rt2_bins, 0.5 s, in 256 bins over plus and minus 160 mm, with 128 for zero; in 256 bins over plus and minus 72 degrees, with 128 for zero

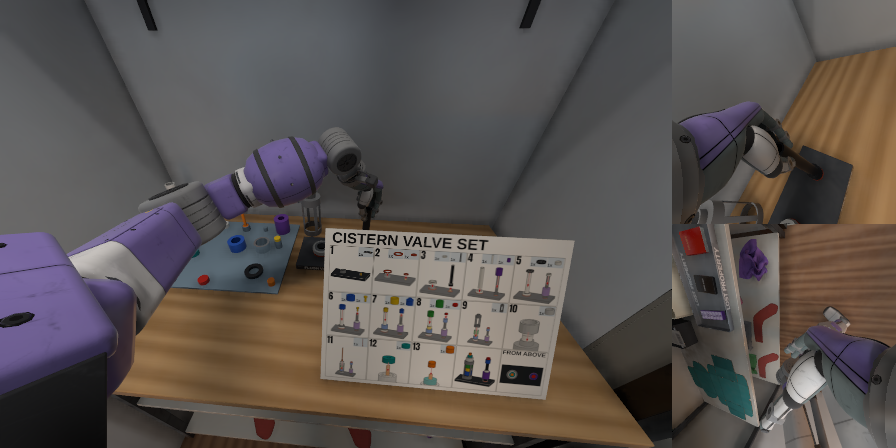R 139 -107 676, 11 99 -13, 17 -14 -97, 96, tips 15 -12 123, 21 106 124, 4 106 125, -13 107 122. L 611 265 988, 0 1 -100, -99 13 0, 12, tips 16 -32 124, 24 -59 125, 6 -60 125, -10 -40 61. Base. Head 35 37. Camera 154 50 1336, 65 45 -61, 57 -82 0

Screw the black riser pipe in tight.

0 128 128 128 128 128 128 0 128 128 128 128 128 128 128 128 128 128 128 128 127 129 128 128 128 37 255 128 127 128 128 128 128 128 128 128 128 127 125 128 128 128 128 128
